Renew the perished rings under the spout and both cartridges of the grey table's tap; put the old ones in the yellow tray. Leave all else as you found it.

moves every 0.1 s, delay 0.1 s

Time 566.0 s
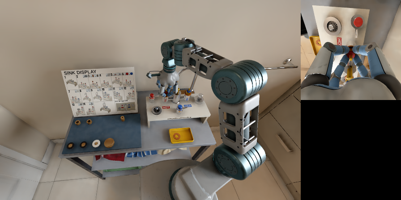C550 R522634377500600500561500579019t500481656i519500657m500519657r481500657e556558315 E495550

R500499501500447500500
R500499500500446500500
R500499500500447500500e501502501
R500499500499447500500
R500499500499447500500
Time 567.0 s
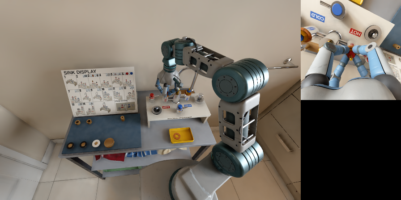C550 R522633377500600500403500523018t500482656i519500657m500519657r482500657e556557315 E495550

R500499500500447499500e500502500
R500499500500447499500
R500499500501447500500
R500499500500447500500
R500499500500447500500
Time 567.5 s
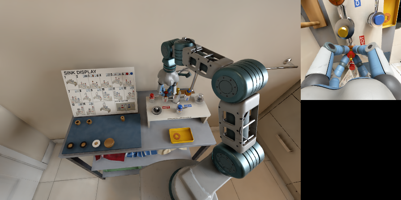C550 R522633377500600500426500433018t500482656i519500657m500519657r482500657e556557315 E495550

R500499500500459500500
R500499500501480500500
hold
R500499500500499500500
hold
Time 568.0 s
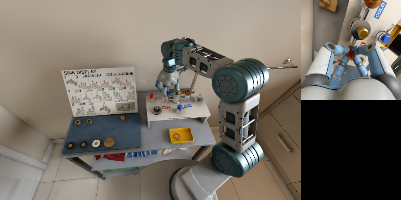C550 R522633377500600500464500407018t500482656i519500657m500519657r482500657e556556315 E495550

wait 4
R500498500
hold
hold
R501498500500502500500t500511495i481500490m500481490r519500490
R501498500500503500500t500499500i499500500m500499500r499500500
R500498500500504500500t500498500i502500500m500502500r498500500
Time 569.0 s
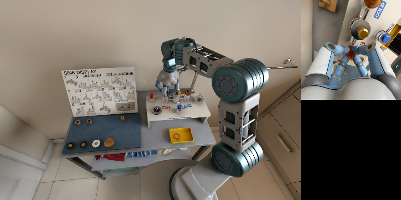C550 R522633377500600500464500407019t500481656i519500657m500519657r481500657e556556315 E495550

R500498500501504500500t500496500i504500500m500504500r496500500
R500499500500505500500t500497499i504500499m500503499r497500499
R500500500500509500500m500502499
R500501500500526499500t500499500i502500500m500502500r497500500e500504500
R500500500500544499500t500498501i502500500
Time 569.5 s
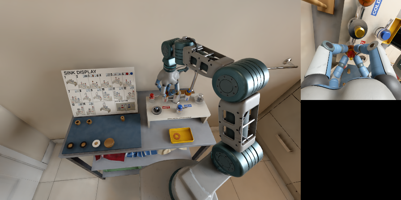C550 R522633377500600500451500413028t500477656i524500657m500524657r477500657e556556315 E495550

R500500499500553500500
R500500500500555500500m500501500
R500500500500555500500r499500500
R500500500500555500500t500499500m500501500
R500500500500555500500e501502501
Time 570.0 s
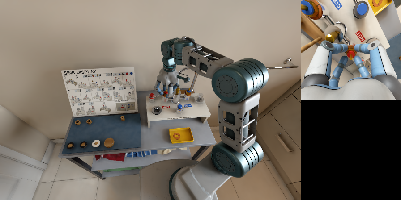C550 R522632377500600500400500491031t500475657i526500657m500525657r475500657e556557315 E495550

R500500500500555500500
R500500500500555500500
R500500500500555501500
R500500500500555501500
R501500500500555500500e501503500
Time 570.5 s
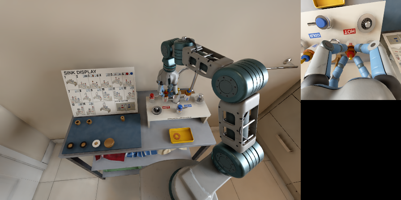C550 R522633377500600500432500573033t500474657i526500657m500526657r474500657e556557315 E495550

R500500500500554500500
R500500500500554500500
R500499500500555500500
R500500501500555500500
R500500500500555500500
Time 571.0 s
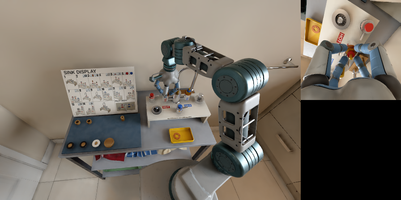C550 R522632377500600500535500594033t500474657i526500657m500526657r474500657e556556315 E495550

R500500500500555500500e502502500
R500500500500555500500
R500500500500555500500
R500500500501555500500
R500500500501555500500
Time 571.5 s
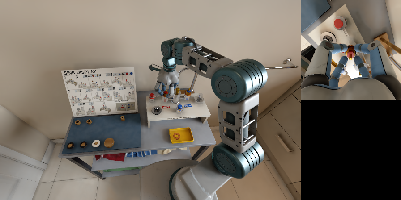C550 R522633377500600500598500521033t500474657i526500657m500526657r474500657e556557315 E495550

R500499499500554500500
R500500500500551500500e501503500
R500500500500535500500
R500500500500518500500
R500500500500509500500
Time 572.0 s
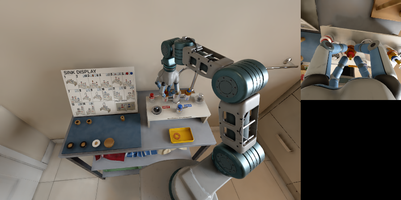C550 R522632377500600500582500443033t500474657i526500657m500526657r474500657e556557315 E495550

R500500500500507500500
R500499500500507500500
R500500500500507500500
R500501500500507500500
R500500500500507500500
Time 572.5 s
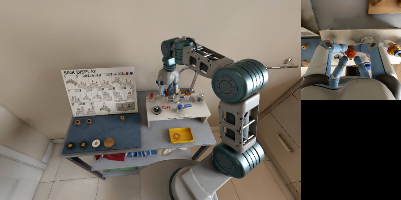C550 R522632377500600500574500433033t500474657i526500657m500526657r474500657e556557315 E495550

R500500500500507500500
R500500500500506500500
R500500500500507500500
R500500500500507500500
R501499502500507500500
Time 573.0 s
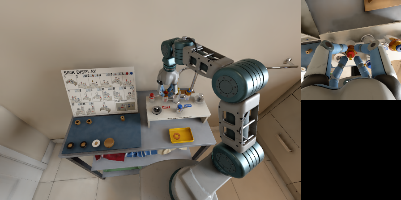C550 R522632377500600500564500423033t500474657i526500657m500526657r474500657e556557315 E495550

R502497504500507500500
R501499501500507500500m500499500r501500500
R499502497500507500500t500504500i496500500m500496500r505500500
R498502497500507500500e495533492
R499500498500506501500t500504500m500496500r505500500e490565492
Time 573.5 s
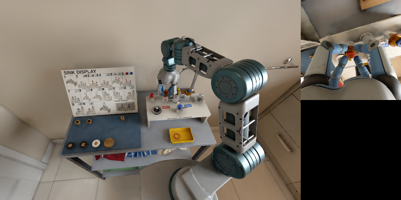C550 R522632378501600500555500417031t500475657i525500657m500525657r475500657e556557314 E495550

R500502497500505502500t500504500i496500500m500500501r501500500e490559493
R499503498500504501500t500504501i496500501m500501500r500500499
R499502500500504500500t500499500r499500500
R501500500500503500500t500501499i499500499m500497499r502500499
Rt500511494i485500492m500482492r517500493
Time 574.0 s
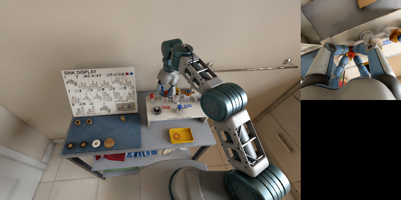C550 R522633377500600500547500412026t500478658i520500658m500524658r477500657e553575312 E495550

R500500500500487500500t500520490i474500484m500471484r528500485
R500499501500465500500t500518491i476500486m500474486r525500486e506490503
R500499500500451500500t500518490i475500485m500474485r525500485e506478503
R500499500500447500500t500520488i472500482m500471482r528500482
R500498500500447500500t500522487i469500479m500468479r531500479
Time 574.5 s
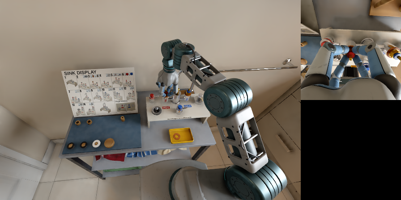C550 R522633377500600500584500446021t500480657i518500656m500520657r481500656e554571313 E495550

R500498500500447500500t500523487i468500478m500466478r533500478
R500498500500447500500
R501498500500447500500
R501498500500447500500
R501498500500447500500e500501500
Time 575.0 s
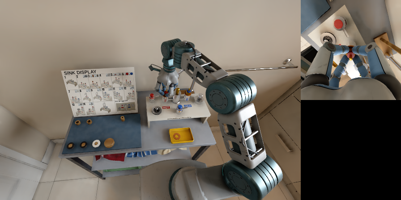C550 R522633377500600500592500539020t500480656i518500656m500520657r481500656e555568313 E495550

R501498500500447500500
R501498500500447500500
R501498500500447500500
R501498500500447500500e500499501
R501498500500447500500
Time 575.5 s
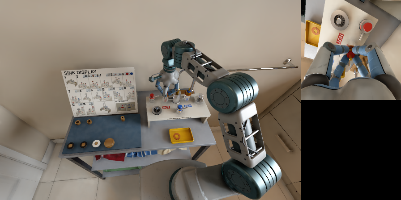C550 R522633377500600500529500596020t500480656i518500656m500520657r481500656e556566313 E495550

R501498500500448500500
R501498501500448500500e500502501
R501498501500447500500
R501498501500447500500
R500499501500447499500
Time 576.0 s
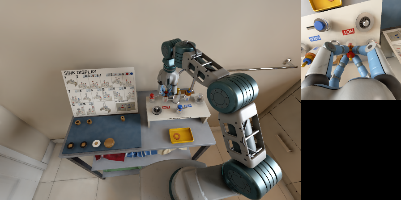C550 R522633377500600500430500572020t500480656i518500656m500520657r481500656e556567313 E495550

R500498501500447499500
R500498501500447500500e500499500
R500498501500447500500i468499478r532499479
R500498501500447500500i468499478r532499479
R500499501500447500500i468499477r532499478
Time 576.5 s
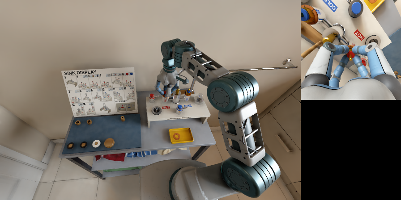C550 R522633377500600500401500483020t500480656i518500656m500520657r481500656e556566314 E495550

R500498501501447500500i468499477r532499478e499500499
R500498500501447500500i468499477r532499478
R500498500500447500500i468499478r532499479
R500498501500460500500i468499478r532499479
R500498500500481500500i468498478r532498478
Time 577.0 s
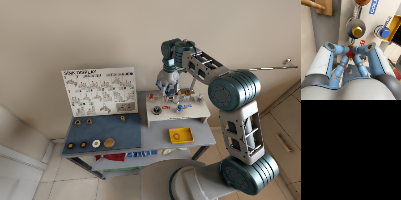C550 R522633377500600500456500410020t500480656i518500656m500520657r481500656e556565313 E495550

Ri468498478r532498479
Rt500520489i472498481m500470481r529498482
Rt500515493i478498487m500477487r522498488
R500499500501501500500t500507497i489499495m500488495r511499495
R500499500500503500500t500500499i501500500m500501500r500500499
R500499500500504500500t500498500i502500500m500502500r498500500
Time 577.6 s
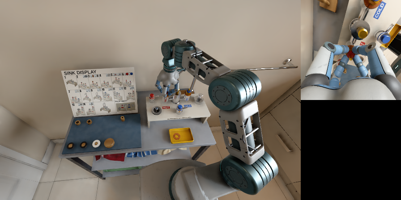C550 R522633377500600500464500407021t500480657i518500656m500520657r481500657e556564313 E495550

R500499501500504500500t500497499i503500499m500503499r497500499
R500499500500504500500i502500499m500502499
R500500500500506500500r498500500
R500501500500519500500i501500500e499504500
R500500500500538500500
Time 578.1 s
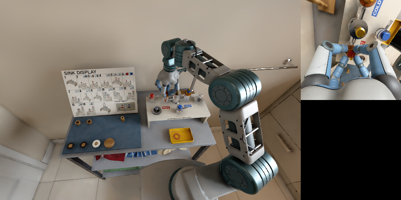C550 R522633377500600500454500411029t500476656i522500656m500524657r477500656e556564313 E495550

R500500500500550500500i502500500
R500500500500554500500t500499501i503500501m500501501r498500501
R500500500500555500500e499504499
R500500500500555500500
R500500499499555500500m500501500
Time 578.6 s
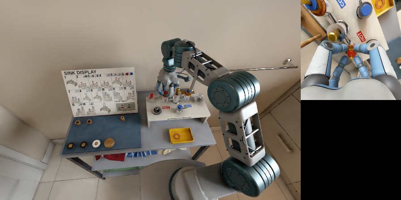C550 R522633377500600501401500483031t500475657i524500657m500525657r476500657e556565313 E495550

R500500500499555500500t500499500i501500500r499500500
R500500500500555500500e499503501
R500500500500555500500
R500500500500555500500
R500500501500554500500
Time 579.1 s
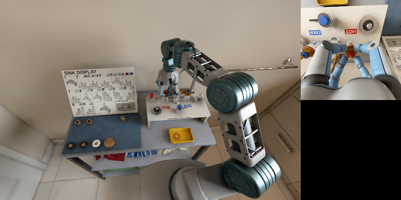C550 R522632377500600500434500575033t500474657i525500657m500526657r475500657e555566314 E495550

R500500500500554500500e501503498
R500499499500555500500
R500500499500555500500
R500500501500555500500
R500500501500555500500
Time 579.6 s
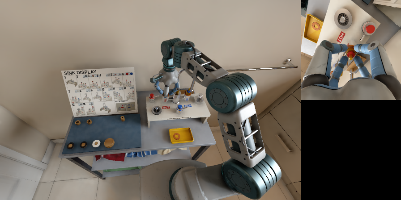C550 R522633377500600500517500598033t500474657i525500657m500526657r475500657e555567314 E495550

R500500500501555500500e500503498
R500500500501555500500
R500500499500555501500
R501500500500555501500
R501500500500555500500e499502500
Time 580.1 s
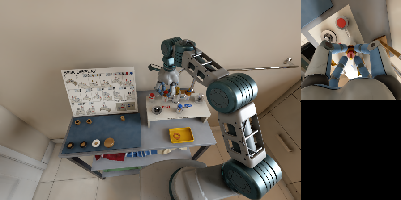C550 R522632377500600500596500528033t500474657i525500657m500526657r475500657e555567313 E495550

R500500500500554500500
R499500500500554500500
R500500500500555500500
R500500500500555500500r501500500e499506499
R500500500500543500500t500504500i496500500m500496500r504500500e497516497
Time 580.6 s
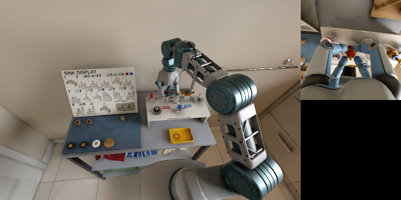C550 R522633377500600500582500442033t500474657i525500657m500526657r475500657e555568313 E495550

R500500500500524500500e493522498
R500500500500510500500m500496500r504500500e494518497
R500500500500505500500t500504500i496500500m500496500r505500500
R500500500500503500500t500499500m500501500
R500501500500503500500i496500501m500501500r499500500
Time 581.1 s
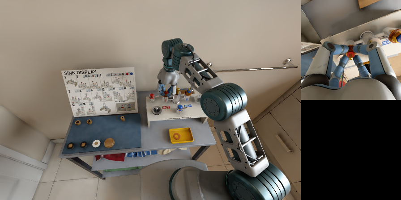C550 R522632377500600500548500412025t500478657i521500657m500522658r479500658e553576313 E495550

Rt500501500i501500501m500499500r501500500
R500500500500501500500t500511496i487500493m500484493r516500492
R500500500500487500500t500518492i477500486m500474486r526500486
R500500500500466500500t500515492i479500487m500477487r523500487
R500499500500452500500t500516492i477500486m500475486r526500485e507476502
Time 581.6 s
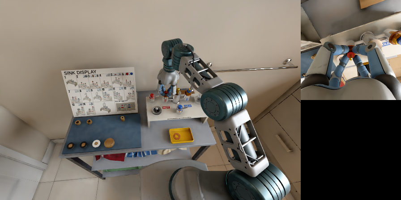C550 R522633377500600500558500419021t500480657i518500657m500520657r481500657e553576312 E495550

R500499500500447500500t500518490i474500483m500472483r529500482
R500499500500447500500t500520489i471500481m500469481r532500480
R500499500500447500500t500522487i468500478m500466477r535500476
R500499500500447500500
R500499500500447500500
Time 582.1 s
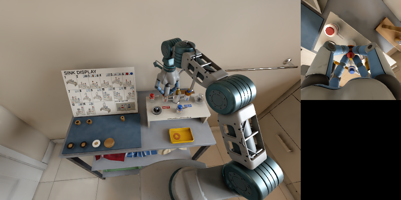C550 R522633377500600500600500491021t500480656i518500656m500520657r481500657e555568313 E495550

R501499500500447500500
R501499500500447500500
R501499500500447500500e500499500
R501499500500447500500
R501499500500447500500e500500500
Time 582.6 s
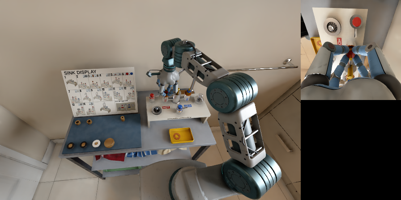C550 R522633377500600500556500583020t500480656i518500656m500520657r481500657e555567313 E495550

R501499500500447500500
R501499500500447500500
R501499500500447500500e500500500
R501499500500447500500
R501499500500447500500
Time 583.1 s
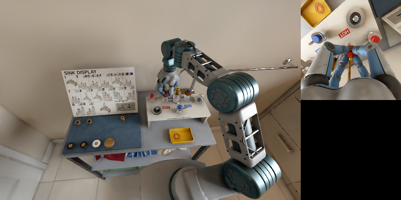C550 R522633377500600500463500593020t500481656i518500656m500520657r481500657e556566313 E495550

R501499501500447500500e500499502
R500499501500447500500
R500499501500447500500
R500499501500447500500i469500479
R500499501500447500500e500501500
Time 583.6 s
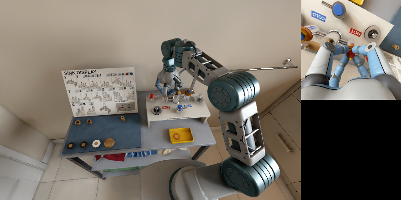C550 R522633377500600500402500522020t500481656i518500656m500520657r481500657e556565314 E495550

R500499501500447500500
R500499501500447500500
R500499501501447500500
R500499500501447500500
R500499500500447500500
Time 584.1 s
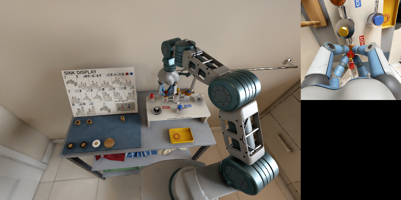C550 R522632377500600500421500439020t500481656i518500656m500520657r481500657e556565314 E495550

R500499501500460500500
R500499500500481500500e500502499
hold
hold
Rt500519489i473500483m501470481r531500480
